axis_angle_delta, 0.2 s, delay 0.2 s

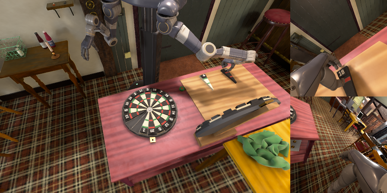R 335 -265 184, 0 0 -100, 100 0 0, 96, tips 15 -12 123, 21 106 124, 4 106 125, -13 107 122, -28 104 102. L -156 668 48, 0 0 -100, 66 75 0, 36, tips 14 -21 124, 24 -73 125, 7 -72 125, -10 -40 66, -21 -39 60. Base. Camera 904 545 887, -49 -31 -82, -50 87 -3

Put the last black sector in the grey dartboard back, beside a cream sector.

right position: 0.0 0.0 0.0
left position: 0.0 0.1 -0.8; gripper: 3.7; thumb: 0.0 0.0 0.0; index: 0.0 0.0 0.0; middle: 0.0 0.0 0.0; ring: 0.0 0.0 -0.1; little: 0.0 0.0 0.0
base: 0.0 0.0 0.0
